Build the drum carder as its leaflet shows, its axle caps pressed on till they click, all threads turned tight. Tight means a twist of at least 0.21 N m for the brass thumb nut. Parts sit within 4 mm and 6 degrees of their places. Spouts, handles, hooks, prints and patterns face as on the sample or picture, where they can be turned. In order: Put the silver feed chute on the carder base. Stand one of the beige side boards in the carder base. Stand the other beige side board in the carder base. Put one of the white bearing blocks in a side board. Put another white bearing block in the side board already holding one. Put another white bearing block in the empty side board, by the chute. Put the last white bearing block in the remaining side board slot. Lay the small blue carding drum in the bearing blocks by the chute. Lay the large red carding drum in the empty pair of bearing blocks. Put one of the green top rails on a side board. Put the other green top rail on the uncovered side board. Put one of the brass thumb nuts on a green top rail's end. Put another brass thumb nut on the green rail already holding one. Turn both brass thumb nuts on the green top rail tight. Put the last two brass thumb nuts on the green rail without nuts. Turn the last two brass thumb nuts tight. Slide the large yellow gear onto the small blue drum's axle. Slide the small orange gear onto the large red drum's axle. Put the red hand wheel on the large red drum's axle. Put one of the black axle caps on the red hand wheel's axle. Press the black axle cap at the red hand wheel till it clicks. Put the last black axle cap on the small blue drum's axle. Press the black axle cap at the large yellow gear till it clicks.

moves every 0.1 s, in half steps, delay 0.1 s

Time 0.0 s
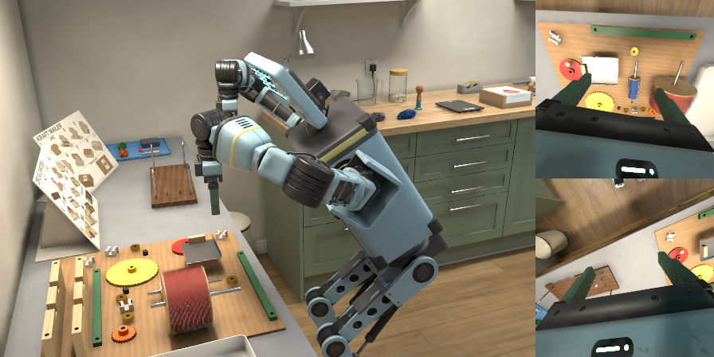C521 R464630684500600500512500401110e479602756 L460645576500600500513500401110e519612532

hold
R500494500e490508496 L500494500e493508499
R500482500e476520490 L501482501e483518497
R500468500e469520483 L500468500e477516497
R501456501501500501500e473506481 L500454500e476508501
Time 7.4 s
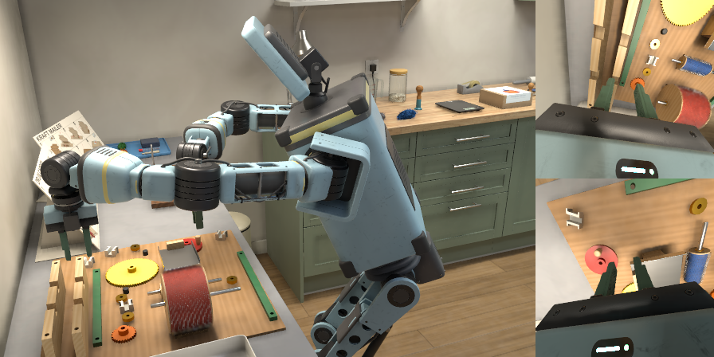C521 R442674605500600500532500405030e468611677 L382655528500600500594500533036e456605513

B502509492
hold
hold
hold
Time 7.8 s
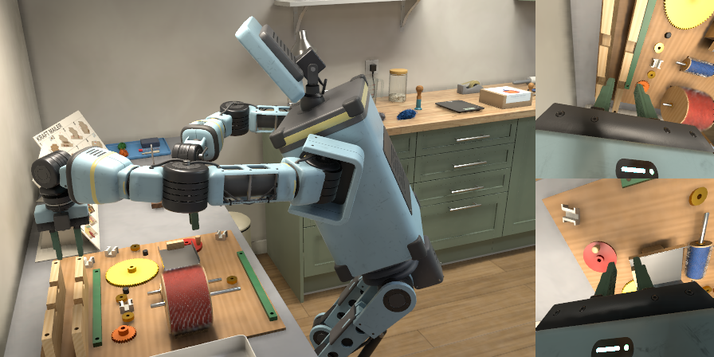C521 R441674604500600500530500405030e468611676 L379655528500600500595500531036e454605512

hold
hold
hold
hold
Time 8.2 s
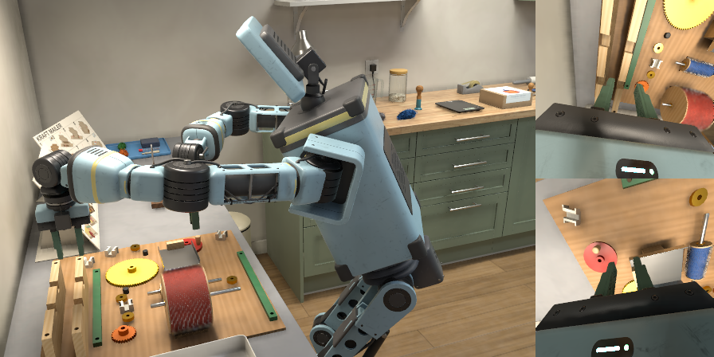C521 R441674604500600500530500405030e468611677 L379655529500600500595500531036e454605512

hold
B500500504
B499499517
B497499535
B496498548
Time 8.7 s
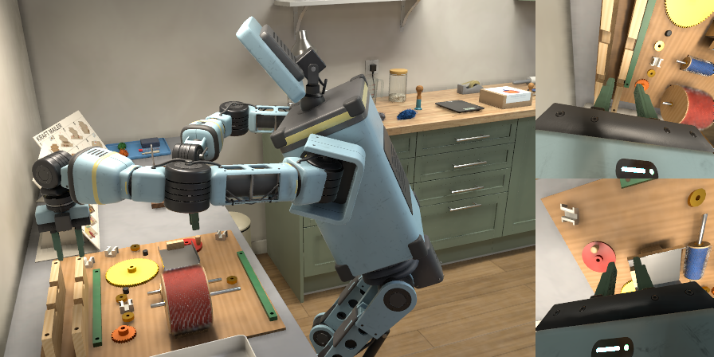C521 R441674599500600500535500406030e466611672 L384655521500600499593500536036e460605507

B495498551
B496498543
B498499526
hold
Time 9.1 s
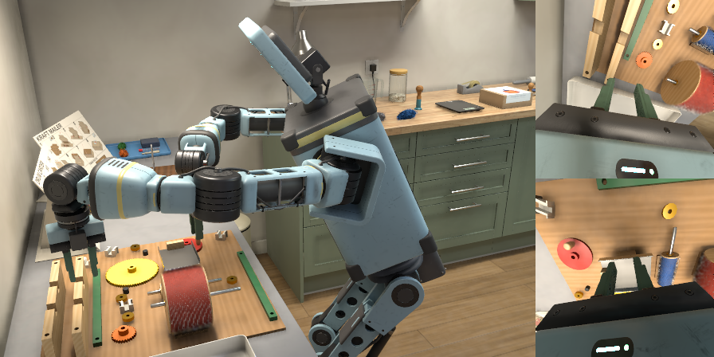C521 R446674585500600500546500411030e460611661 L398655500500600500588500547036e475605497

hold
hold
hold
hold
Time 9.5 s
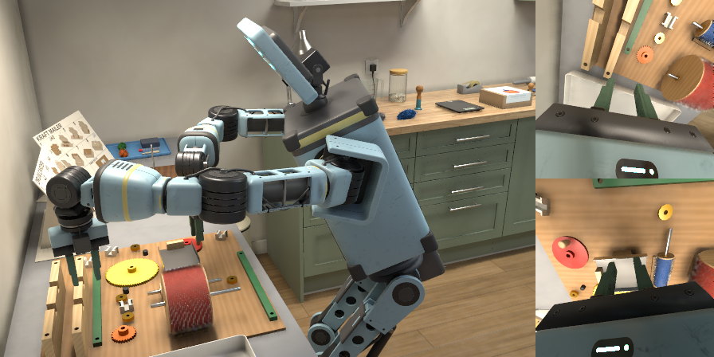C521 R445674586500600500546500411030e460611662 L398655501500600500588500547036e475605497

hold
hold
R480494511500504500500
R459488524500508500500
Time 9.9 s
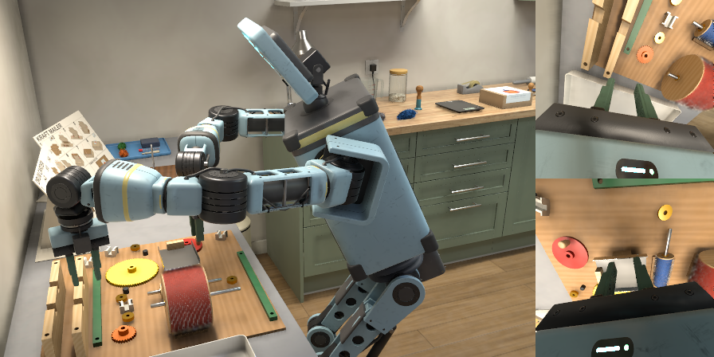C521 R444674586500600500545500411030e460611662 L398655500500600500588500547036e475605497

R438486536500512500500
R430492541500514500500
R438508536499514501500
R452526528499512501500
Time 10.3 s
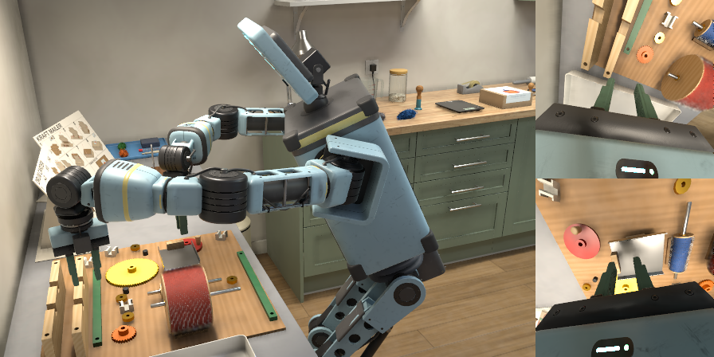C521 R429673595500600499535499407030e460612666 L398655501500600500588500547036e475605497

R472534517500508500500
R487530507500504500500
R497520500
R500510500
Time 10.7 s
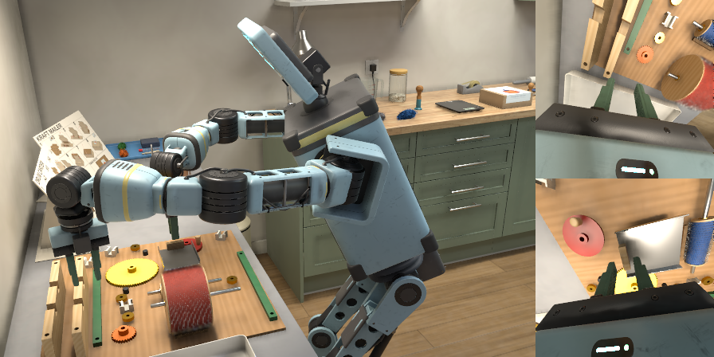C521 R427679596500600499533499406030e459615666 L398655500500600500588500547036e475605497

hold
hold
R500512500
R500522500
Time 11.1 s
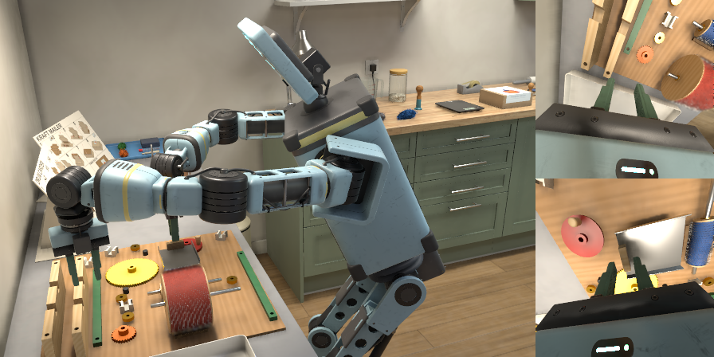C521 R427680596500600499533499406030e459616667 L398655500500600500588500547036e475605497

R500526500
R500524500
R501526499
R501524499
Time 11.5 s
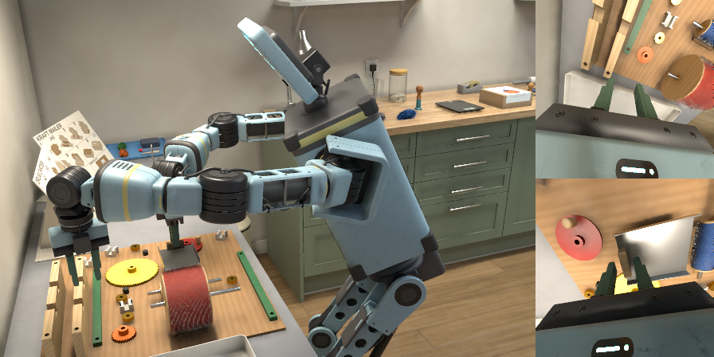C521 R427686596500600499533499406030e459619666 L398655500500600500588500547036e475605497

R500514500
hold
hold
R500500500500500500470
hold
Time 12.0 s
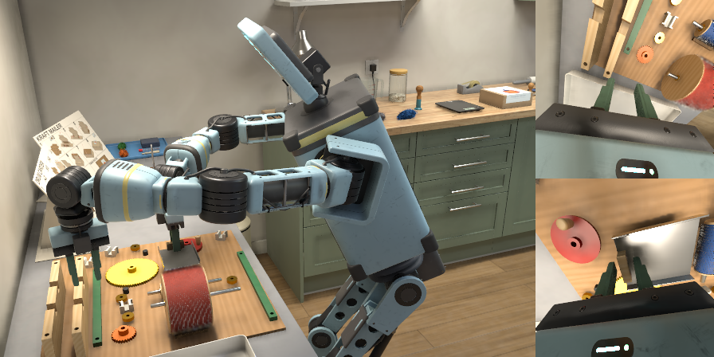C521 R427687596500600499533499406030e460620666 L398655500500600500588500547036e475605497

hold
hold
R500498500
R500486500
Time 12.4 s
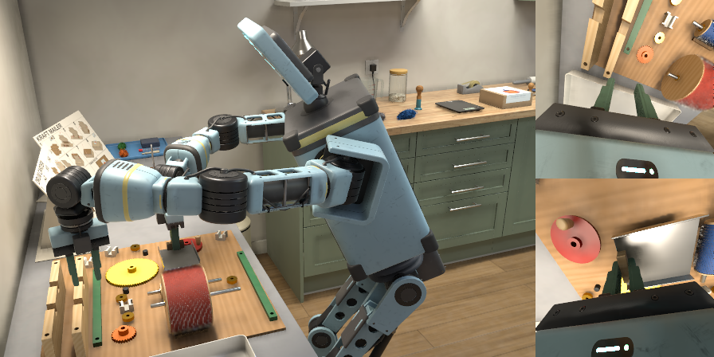C521 R427687596500600499533499406013e460620666 L398655500500600500588500547036e475605497

R499470501500502500500
R499456504500506500500
R496450513499512499500
R488454537499522499500
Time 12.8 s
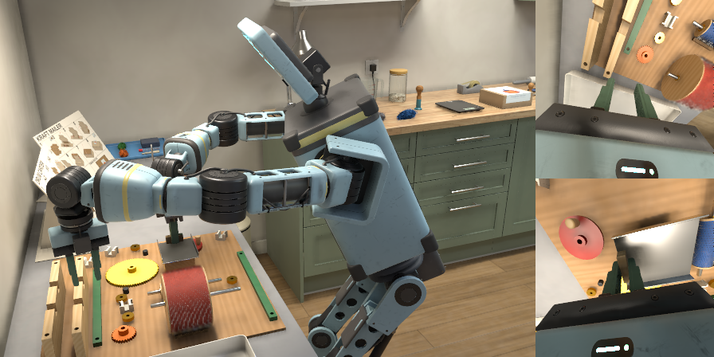C521 R426679597500600500529500404013e459616667 L398655500500600500588500547036e475605497

R478460561500532500500
R473472578500536500500
R471480582497536500500
R471486585499534499500
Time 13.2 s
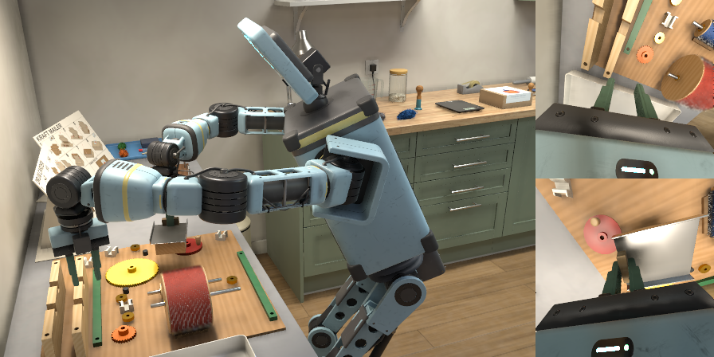C521 R420673615500600499501499400013e459612680 L398655500500600500588500547036e475605497

R470488586500534500500e507488558
R468490585500536500500e510488555
R471492582500534500500e512494555
R477494571500528500500e511498545
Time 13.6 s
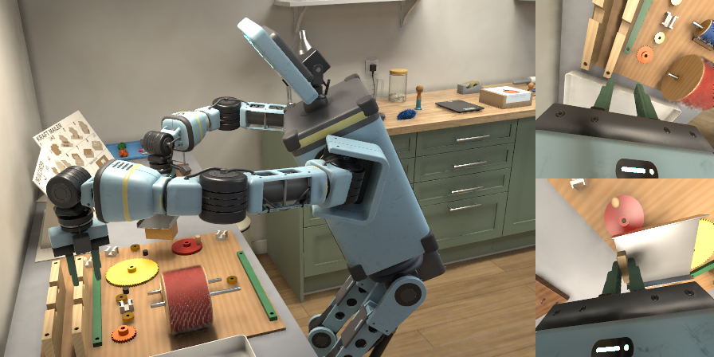C521 R413671633500600500476500403013e461610692 L398655500500600500588500547036e475605497

R481494555500530500500e508496531
R489494528500554500500e506496517
R497498508499584501500e501494507
R500500500499598501500e499492499
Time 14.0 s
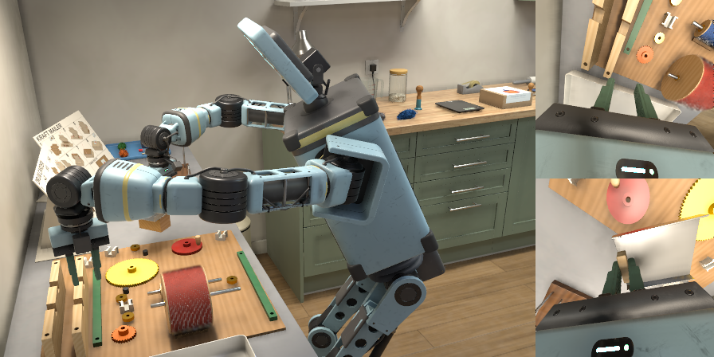C521 R412671638500600500441500419013e462610696 L398655501500600500588500547036e475605497

R499496499499602501500
R500498500500602500500
R500502500499602499500
R499498499499602501500
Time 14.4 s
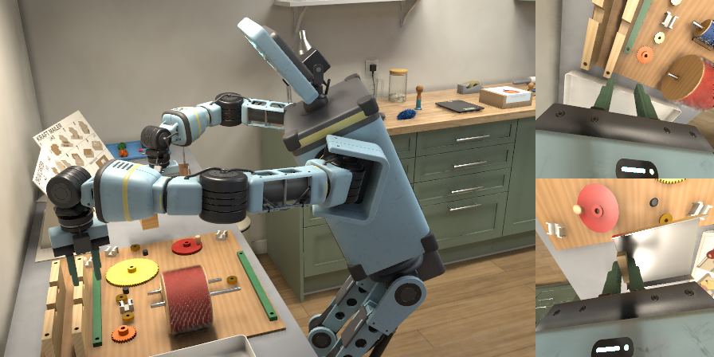C521 R411671638501600499400501491013e463609696 L398655500500600500588500547036e475605497

R501498499499602501500
R501498499499602501500
R500498500500602500500e500488497
R499498501501602501500
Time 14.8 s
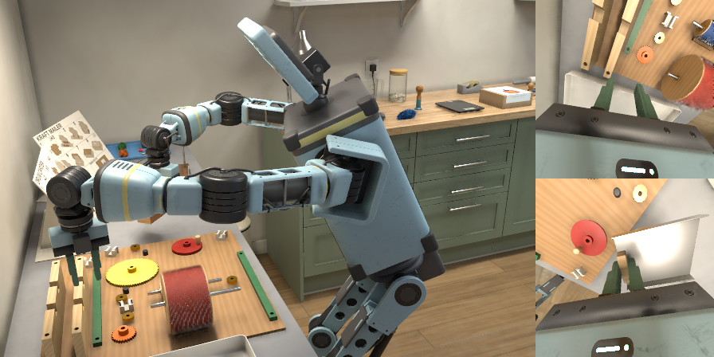C521 R411671638501600499416501554013e463607696 L398655501500600500588500547036e475605497

R500498500501596501500
R500498500501560501500
R500498500501522501500
hold
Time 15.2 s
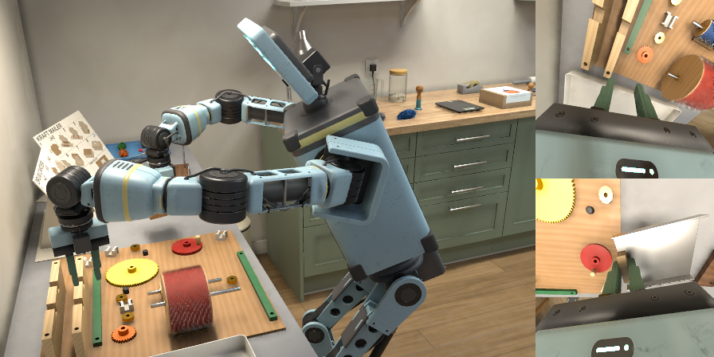C521 R411671638500600500449500586013e463606696 L398655501500600500588500547036e475605497

R500498500500500500500
B500499499
B502495493
B506488483
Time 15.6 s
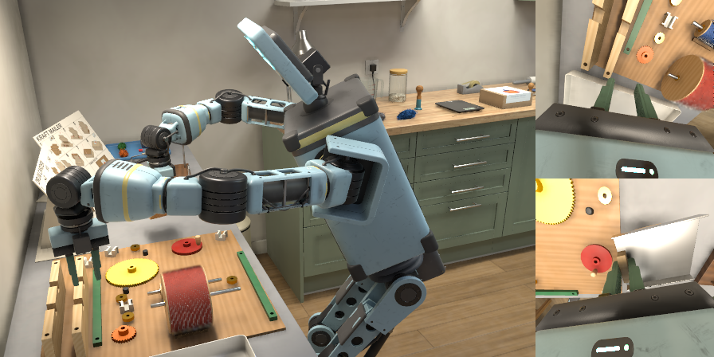C521 R412670639500600499449501586013e463606697 L397655502500600500589500546036e474605498

B510479472
B513473464
B514470461
B513471463
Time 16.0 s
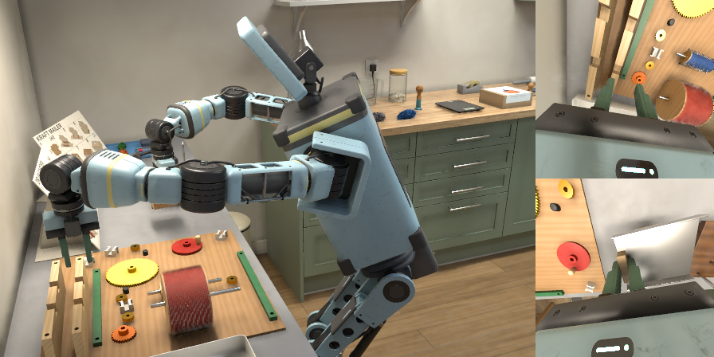C521 R410671669500600499459501591013e468606717 L380655534500600500593500536036e459605517

B510476469
B507484478
hold
hold
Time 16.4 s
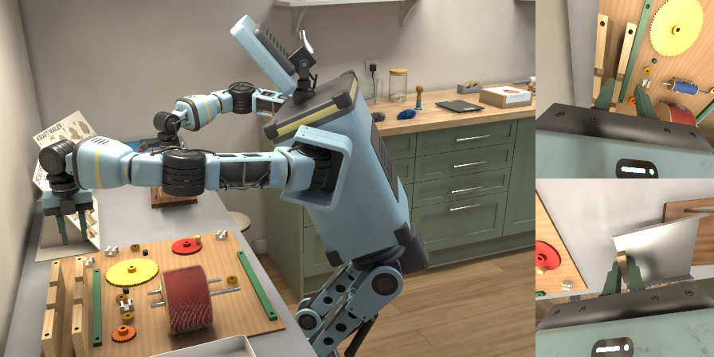C521 R411671683500600499464501593013e472606730 L374655550500600499595500531036e449605532

R501498493
hold
hold
hold
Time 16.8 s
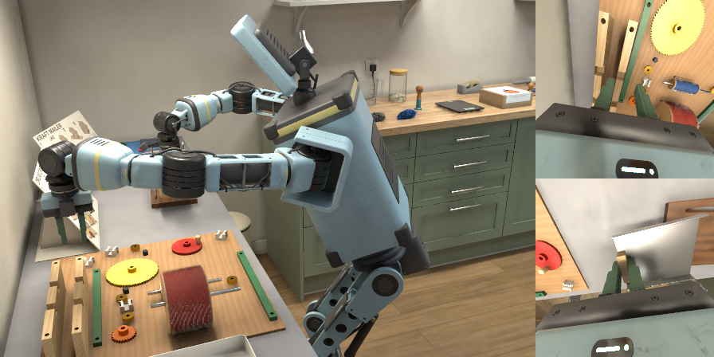C521 R411671681500600499464501593013e472606729 L375655548500600500595500531036e450605531

hold
hold
hold
hold
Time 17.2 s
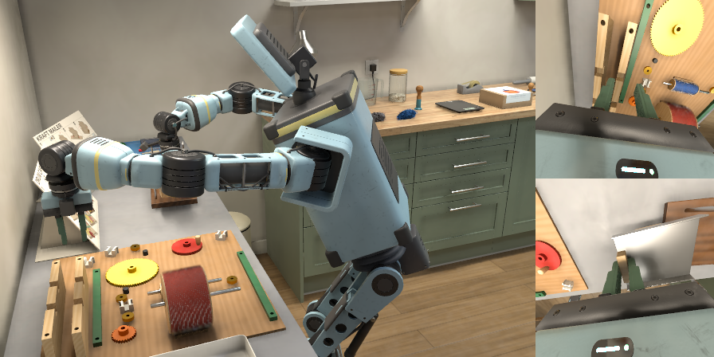C521 R411671681500600499464501593013e472606729 L375655548500600500595500531036e450605531

L506512477
L513526451
L517540429
L519548425
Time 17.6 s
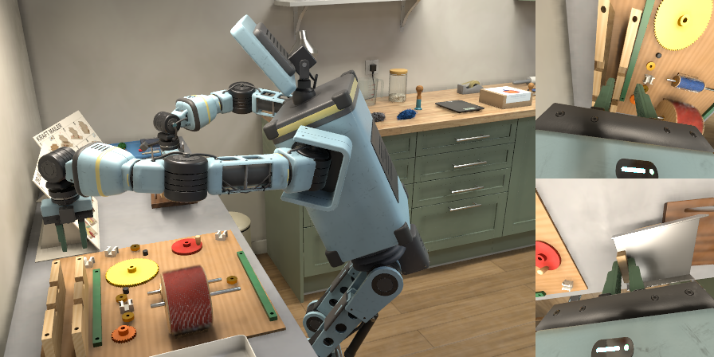C521 R411671681500600499464501593013e472606729 L377661537500600500595500531036e453607525

L516558436
L512562458
L507554476
L503538489
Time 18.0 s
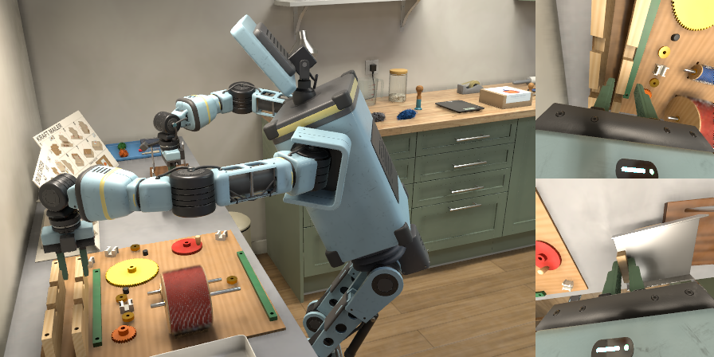C521 R411671681500600499464501593013e472606729 L380673529500600500595500531036e456613520

L500522497
L500510500
hold
hold
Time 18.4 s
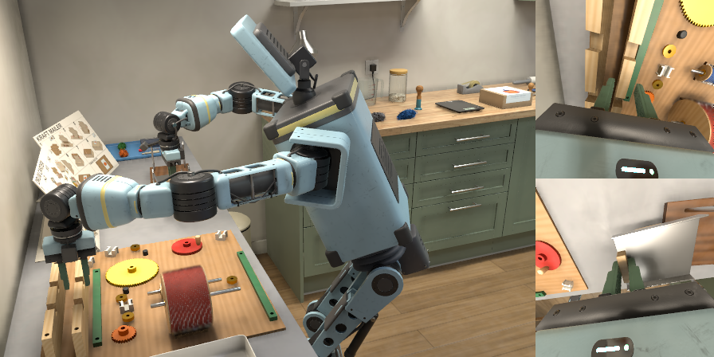C521 R411671681500600499464501593013e472606729 L380675528500600500595500531036e456614520

L500514503
L500526503497502500500
L499534501
L500532500500500500500
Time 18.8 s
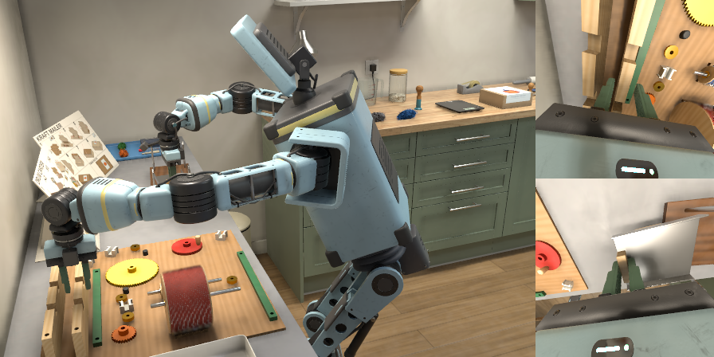C521 R411671681500600499464501593013e472606729 L380680529500600498595500530036e456616520

L500532500
L500528500
L500518500
hold
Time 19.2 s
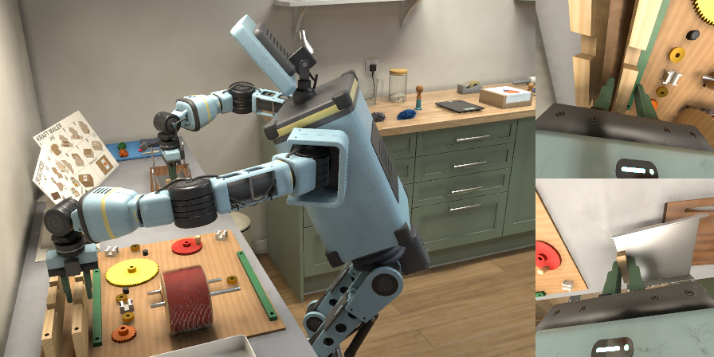C521 R411671681500600499464501593013e472606729 L380685529500600499595500531036e455618521

hold
hold
L501500499500500500464
hold
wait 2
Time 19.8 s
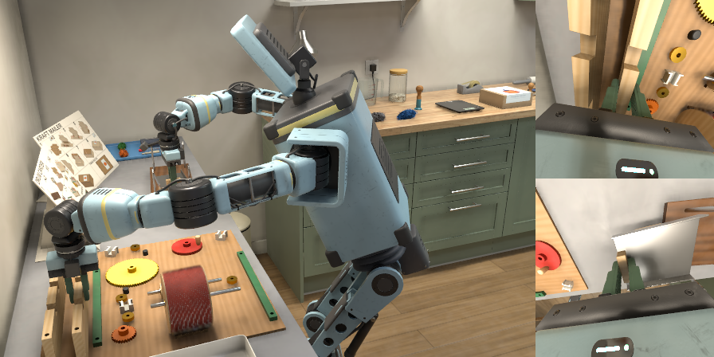C521 R411671681500600499464501593013e472606729 L380685529500600499595500531020e455618520

R500482500 L501492501
R500450503500504500500 L501478501
R496426518500508500500 L500464500
R490422544501510501500 L500460500
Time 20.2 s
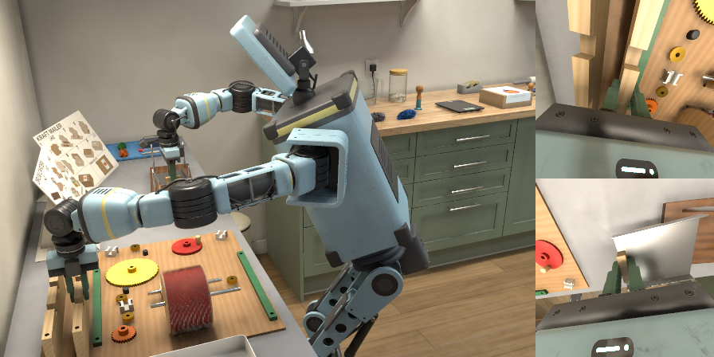C521 R411662682500600499467501594013e473602730 L380682529500600499595500531020e456617520

R484452569501508501500 L500452514500496500500
R480500588500508500500 L501438538500490500500
R480542593501510499500 L504434564500486500500e497466508
R481564583500510500500 L505446582500484500500e493468516
